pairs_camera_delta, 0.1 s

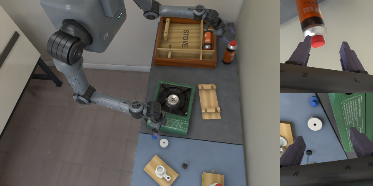R 120 194 1168, 27 54 80, 41 -81 41, 94. L 579 -365 1337, 75 41 52, 50 -87 -3, 60. Base. Camera 1262, -13 -50 -86

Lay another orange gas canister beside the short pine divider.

R: position x=+0 y=+0 z=+0 | L: position x=+13 y=+5 z=-22 rotation rx=-9.4 ry=+4.6 rz=-9.4 | base forward=+0 left=+0 turn_left=+0.0
